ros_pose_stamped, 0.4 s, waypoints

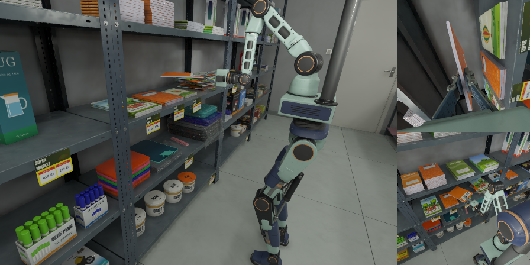R 606 60 1086, 97 24 -1, -1 -1 -100, 6. Base. Camera -66 1200 1263, 45 -81 -38, -86 -51 5
pose: {position: {x: 0.6056, y: 0.0604, z: 1.0859}, orientation: {x: -0.560, y: 0.439, z: -0.435, w: 0.551}}
gripper: {position: 0.0065}
base: {forward: 0.0000, left: 0.0000, turn_left: 0.000}

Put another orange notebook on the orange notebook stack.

pose: {position: {x: 0.5951, y: 0.1812, z: 1.1028}, orientation: {x: -0.600, y: 0.359, z: -0.478, w: 0.532}}
gripper: {position: 0.0000}
base: {forward: 0.0001, left: -0.0001, turn_left: 0.000}
